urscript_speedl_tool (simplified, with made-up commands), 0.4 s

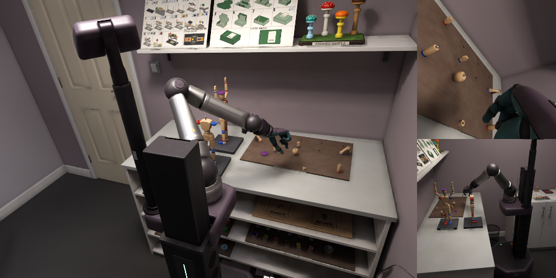R 286 716 1092, 41 89 -22, 68 -14 72, 15, tips 15 25 124, 15 68 125, 6 44 74, -10 40 66, -21 39 59. Base. Camera 859, -5 50 87, 99 10 0

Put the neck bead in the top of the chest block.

speedl(in_tool([-0.014, 0.055, 0.087, 0.22, -0.01, 0.27]), a=5)
rq_move(215)
set_thumb([0.000, 0.000, 0.000])
set_index([0.000, 0.000, 0.000])
set_middle([0.000, 0.000, 0.000])
set_ring([0.000, 0.000, 0.000])
set_little([0.000, 0.000, 0.000])
set_base([0.000, 0.000, 0.000])
